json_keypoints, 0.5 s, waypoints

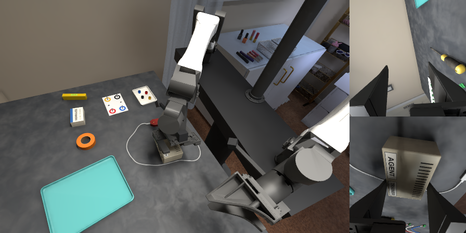R 394 100 41, 5 34 -94, -100 0 -6, 75. L 403 336 195, 95 13 -29, -30 9 -95, 75. Camera 569 392 601, -33 -56 -76, -92 37 13
{"right": {"points": [387.4, 59.3, 153.2, 441.1, 100.6, 43.3, 346.3, 100.1, 37.9]}, "left": {"points": [289.0, 319.7, 229.7, 388.2, 340.0, 149.7, 417.1, 331.7, 239.8]}}

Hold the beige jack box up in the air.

{"right": {"points": [396.5, 58.7, 143.1, 444.2, 99.0, 30.1, 349.2, 99.3, 30.0]}, "left": {"points": [289.0, 319.8, 229.8, 388.1, 340.1, 149.7, 417.1, 331.8, 239.8]}}
